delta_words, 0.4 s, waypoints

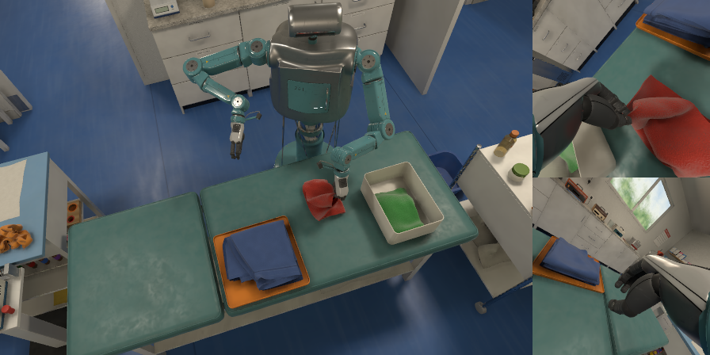R -213 1290 963, -8 92 -38, -19 -39 -90, 26, tips 15 27 124, 21 67 126, 4 68 125. L 218 1423 823, -7 95 29, -22 -30 93, 0, tips 15 -39 125, 21 -54 127, 4 -55 126. Base. Camera 2253, -6 84 54, 100 7 0

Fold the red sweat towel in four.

R right 0 close 1t500500500i500499500m500500500 L right 0 tipaway 0 close 1t504464482i498525488m500513493 B500500500
